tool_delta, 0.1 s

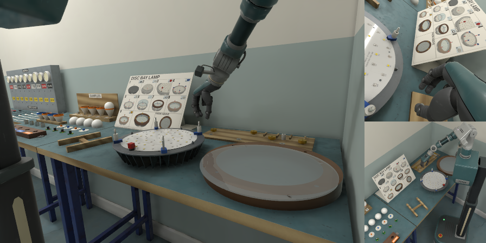R 72 144 793, 2 100 9, -60 -6 80, 26, tips 15 26 125, 24 67 125, 6 68 125, -10 41 65, -22 39 59. Base. Camera 249, -1 21 98, 100 5 0

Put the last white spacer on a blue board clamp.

R457456507503500523501t500500500i499501500m500500500r500500499l500500500
